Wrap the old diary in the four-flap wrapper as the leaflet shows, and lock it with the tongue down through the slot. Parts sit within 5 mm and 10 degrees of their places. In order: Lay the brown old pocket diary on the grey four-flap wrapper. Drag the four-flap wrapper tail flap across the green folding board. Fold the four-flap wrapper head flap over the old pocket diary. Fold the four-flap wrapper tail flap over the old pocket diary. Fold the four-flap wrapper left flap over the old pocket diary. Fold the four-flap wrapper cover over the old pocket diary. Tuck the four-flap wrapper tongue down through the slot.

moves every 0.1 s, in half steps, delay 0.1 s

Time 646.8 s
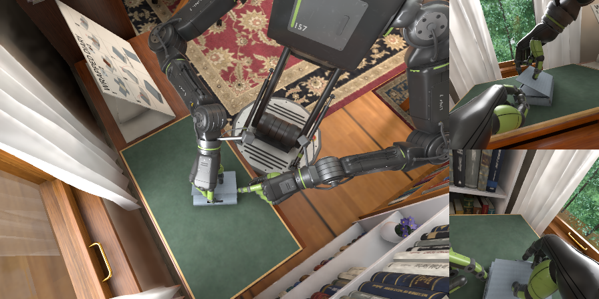C566 R493678295517597481467487407028t515517624i515575625m506543573r491540563l478540557e453642398 L523693303445580523573533559000t533422594i526395623m506460564r490462559l478462555e638660325

R498508500510500499500t501507500i501495500r500500501l500499501 L520490477528480504500i502495499
R498510498514500501500t501512499i501491499m500500497r500500497l500500497 L508492469530478504500
R498514500516500501500t501513498i501490498 L497492462530478504500
R498514500516500501500t500507499i500495499m500500497r500500497 L491490459528480504500
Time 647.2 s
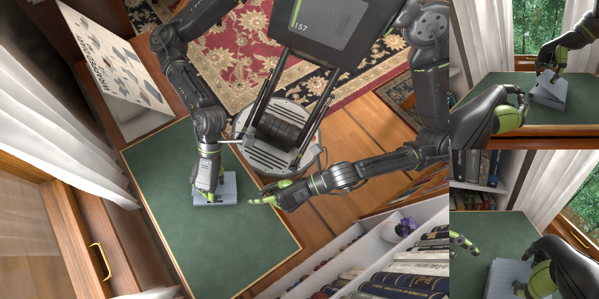C566 R493679295517598487467494406022t516521624i516571625m506544573r490540564l479539558e454641396 L529690297439573530562521575000t533422594i529390621m506460564r490462559l478462555e642658326

R498514500516500501500m500500497r500500497l501501498 L485490455528480504500
R498514500514500501500t500502500i500499500m500500497l500501498 L477490451530478502500
Rt500501500i500499500r500501498 L470490448530478502500
Rt499500500i500500501r500501500 L471488450526478504500
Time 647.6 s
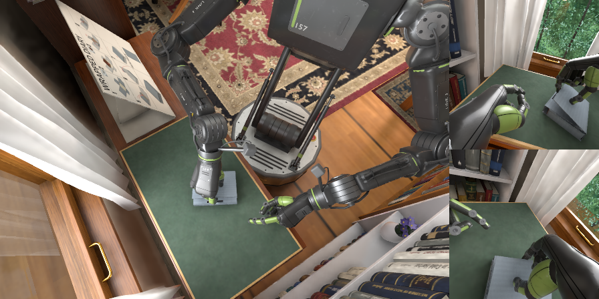C566 R493681295516599499467505406017t516524624i516570625m507544568r490540561l479540555e456640391 L526687285431563535548504588000t533422594i529390622m506460564r490462559l478462555e637658323

Rt500499500m500500501r500501501l501499501 L480492471516486503500
Rm500500502r500500502l501499502
Ri500500499m500500503r500500502
Rt499499500m500500503r500500502l500500502 L499502508
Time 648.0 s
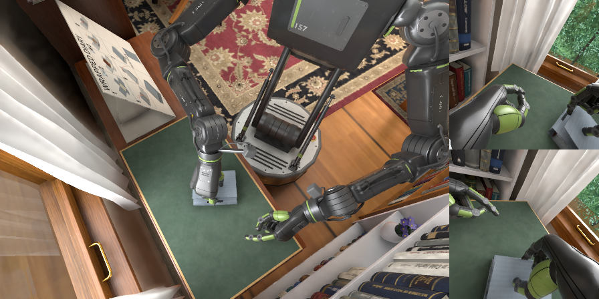C566 R493681295516599500467505406019t516523624i516571626m506544569r490541561l479540555e456640391 L522685278426557536539493592000t533422594i529390622m506460564r490462559l478462555e631658321

Rr500500502
R498504500t499498500i499501500m500500502
R496504498t499496500i499503500m500500502r500500502l500500502
R496502498t500495500i500504500m500500502
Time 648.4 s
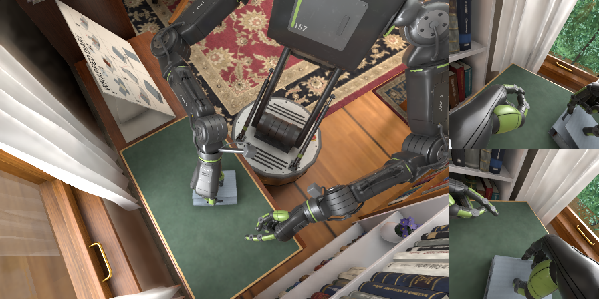C566 R493682295516599500467505406020t515523624i515572625m506543572r490541564l479540557e456640390 L522686278426557536539493592000t533422594i529390622m506460564r490462559l478462555e631658321

R498502498t500495500r500500502
R498502498t500496501
R498502498t500497501l500499501
hold
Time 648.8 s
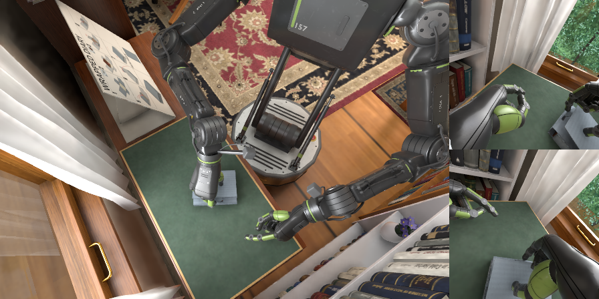C566 R493682294516599500467505406027t515517624i515576625m506543574r490541566l478540559e457640390 L522686278426557536539493592000t533422594i529390622m506460564r490462559l478462555e631658321

hold
hold
R498504504502500500500
R498504504504500500500i500501501
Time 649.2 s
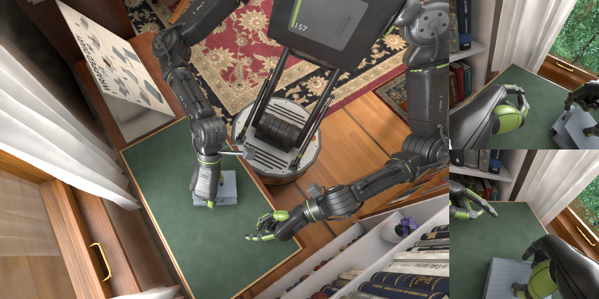C566 R493682293516599500467505406029t515515625i515576625m506543574r490541566l478539560e457640390 L522686278426557536539493592000t533422594i529390622m506460564r490462559l478462555e631658321

R500504504504500500500t500501500
R500506504504500500500
R500506504506500500500
hold
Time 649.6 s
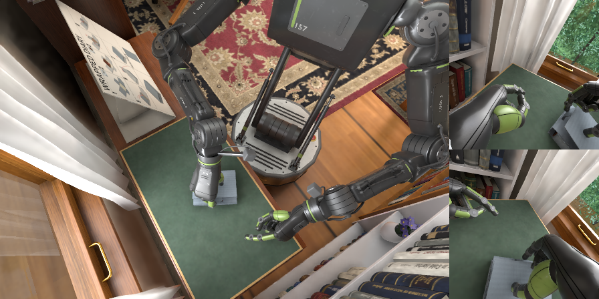C566 R493682294516599503467508406029t515516625i515577626m506543574r490541566l478539560e457639389 L522686278426557536539493592000t533422594i529390622m506460564r490462559l478462555e631658321

R500504504502500500500
hold
Rt501500499
R498502502
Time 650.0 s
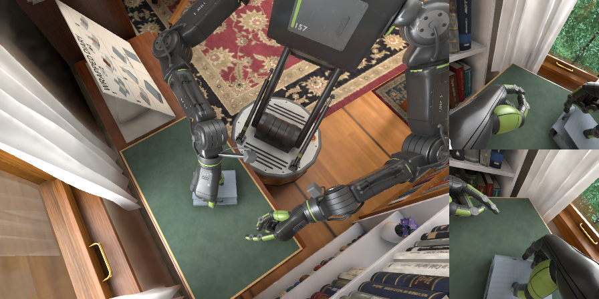C566 R493682294516599505467510406029t515516625i515577626m506543574r490541566l478539560e458639388 L522686278426557536539493592000t533422594i529390622m506460564r490462559l478462555e631658321

hold
R498504500504500500500
R498508500508500501500
R498508500508500501500t500501500e529484456
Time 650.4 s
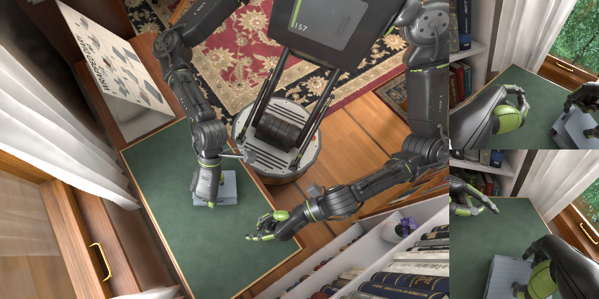C566 R493683294516599506467511406029t515516624i515577626m506543574r490541566l478539560e458639387 L522686278426557536539493592000t533422594i529390622m506460564r490462559l478462555e631658321

R498508500506500500500
R498506500t499500501
R500508500i500501500
R500506500494500500500
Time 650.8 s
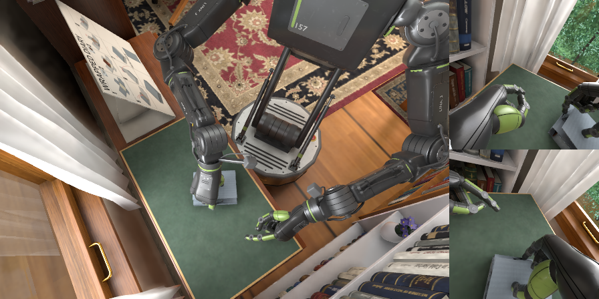C566 R493684293515598511467516407029t515516624i515577626m506543574r490541566l478539560e459637385 L522686278426557536539493592000t533422594i529390622m506460564r490462559l478462555e631658321

R500506498492500499500i500501499
R498506498492500499500
R498506498490500499500
R498506498490500499500
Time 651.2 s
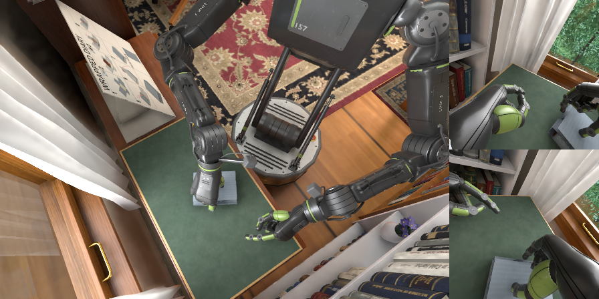C566 R493685292516599506467512406030t515516625i515578625m506543574r490541566l478539560e459638386 L522686278426557536539493592000t533422594i529390622m506460564r490462559l478462555e631658321

R498506498490500499500t501500499
R498508498488500499500
R498512498488500501500
hold
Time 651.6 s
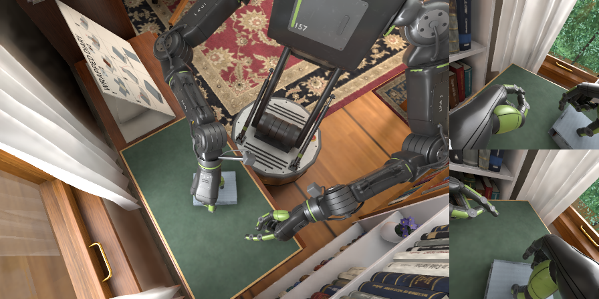C566 R493685291516599499467504406033t514512624i515578625m506543574r490541566l478539560e458640389 L522685278426557536539493592000t533422594i529390622m506460564r490462559l478462555e631658321

Rt502505500
Rt502506501
Rt502507501
R500510504498500498500t502505500i500499500l501500499 L498500506
R501496508494500498500t502504500r500500499 L502490504
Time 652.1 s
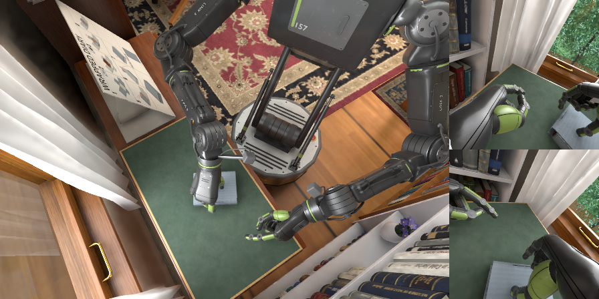C566 R493685291516599496467502406035t514511625i515578625m506543574r490541566l478539560e458641389 L522685278426557536539493592000t533422594i529390622m506460564r490462559l478462555e631658321

R499480512490500499500t502503500i500502501r500499500 L506480504
R495466516486500499500 L508474503
R493460520484500499500t500498500i500503500 L508474505
R492460525480500499500 L508474503
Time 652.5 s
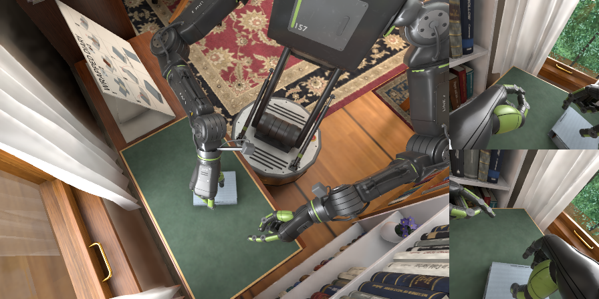C566 R493679293517598489467495406032t515514624i515580626m506543574r490540566l479539559e455641393 L524681277426557536539493592000t533422594i529390622m506460564r490462559l478462555e633657320

R488458527478500499500t500495500i500504500 L508476501
R482458531476500498500i500504500 L508476503
R476458536474500498500t500495500i500505500 L510476503
R475456540472500498500t500495500i500505500e486498531 L508476503
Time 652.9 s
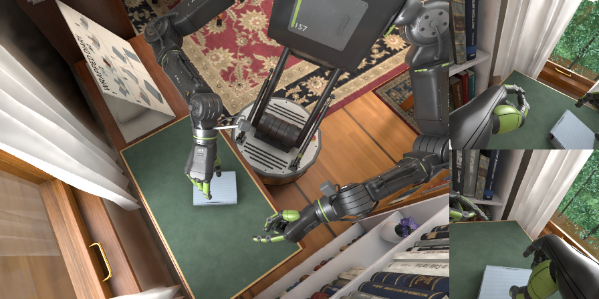C566 R490669298517594472467479408039t515510624i515584625m506543574r490540566l479539559e450641403 L527676276426557536539493592000t533422594i529390622m506460564r490462559l478462555e635654319

R474460538474500496500 L506478504
R484478525484500497500 L504488504
hold
R498502500
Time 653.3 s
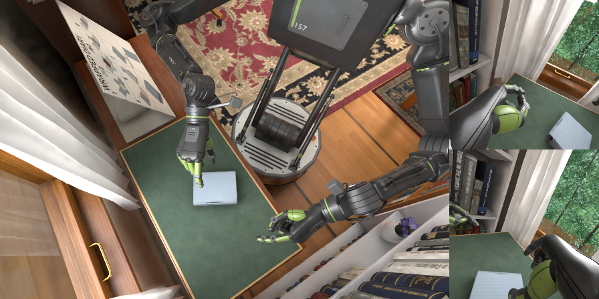C566 R487662304519589458466465412045t515506624i515588626m506543574r490540566l479539559e445640416 L529672276426557536539493592000t533422594i529390622m506460564r490462559l478462555e637652318

hold
hold
hold
hold
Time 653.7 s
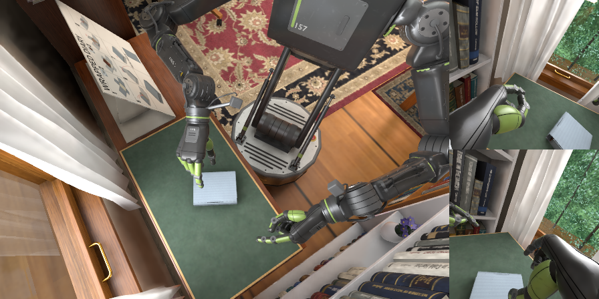C566 R487662304519589458466466412045t515506624i515588626m506543574r490540566l479539559e445640416 L529672275426557536539493592000t533422594i529390622m506460564r490462559l478462555e637652318

L497500508
hold
hold
L496502506
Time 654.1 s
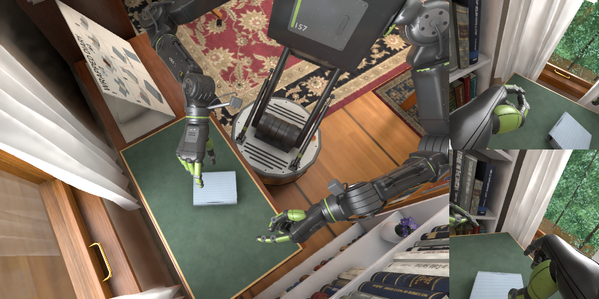C566 R487662304519589458466466412045t515506624i515588626m506543574r490540566l479539559e445640416 L529672276426557536539493592000t533422594i529390622m506460564r490462559l478462555e637652318

hold
hold
hold
hold
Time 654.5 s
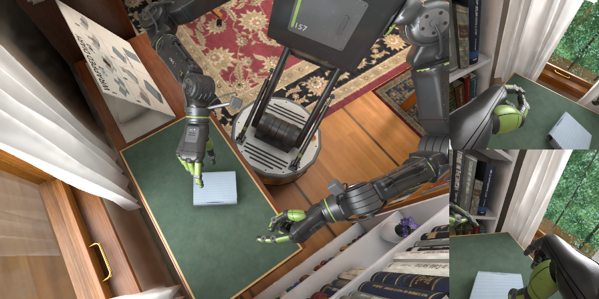C566 R487662304519589458466466412045t515506624i515588626m506543574r490540566l479539559e445640416 L529672276426557536539493592000t533422594i529390622m506460564r490462559l478462555e637652318

done
